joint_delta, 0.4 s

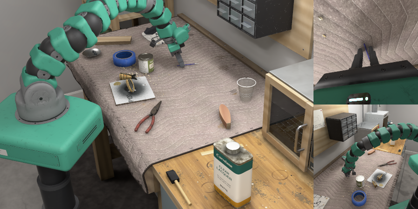R joints 49 23 -24 11 0 18 62, 700 -261 15, 14 -28 -95, 90 45 0, 19. Torso joints 423. Camera -1072 -898 980, 78 34 -53, 36 -93 -7

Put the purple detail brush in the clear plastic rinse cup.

R500499499501502498501492
